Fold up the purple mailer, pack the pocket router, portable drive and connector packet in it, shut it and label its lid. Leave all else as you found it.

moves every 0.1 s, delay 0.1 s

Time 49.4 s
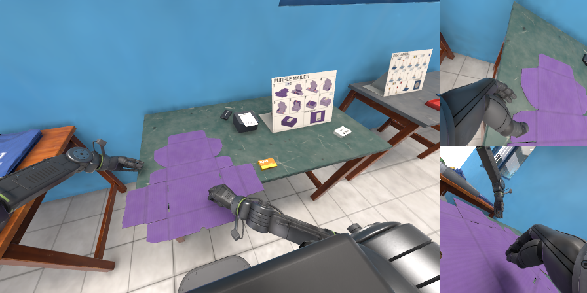C548 R489642301453584528436446554000t512537604i518544606m503542605r489542602l477544592e596617251 L413634345593535506532427439049t513491605i518430606m503430605r489430602l477427592e387573258

R478518475t500502499 L496497522492486482500
R489515486i500497499 L497497522493486481500
R497513494 L497497522492486481500e525521521
R500512498 L497498520493487483500e526520519
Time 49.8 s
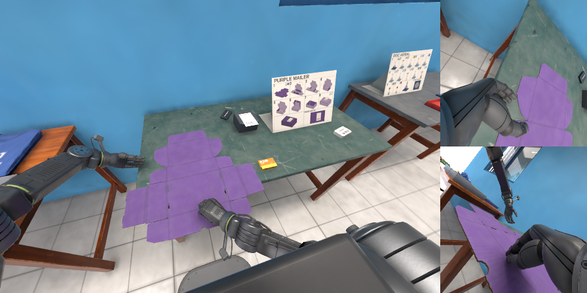C548 R484647295453584528436446554000t512536604i518542606m504542605r489542602l477544592e590621245 L412632353597517519524416451049t513491605i518430606m503430605r489430602l477427592e394578265

R501512499 L498499513495491488500
R501511499
Ri500498499
Rt501507498i500496499m500498499
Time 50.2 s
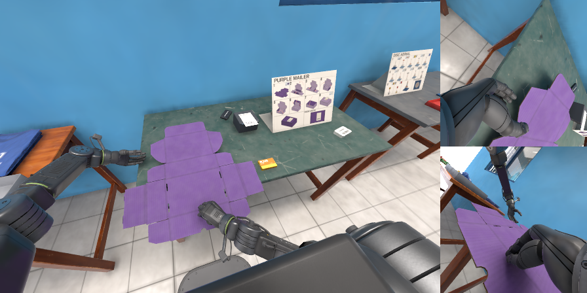C548 R484650295452583528436445554000t512535604i518542605m504542605r489543602l477544592e589621243 L411632357596507526518412456049t513491605i518430606m503430605r489430602l477427592e398582268

R501502499t502512496i499494498m500497499
Rt502515494i499493497m500496498
Rt502513495m500497498
hold
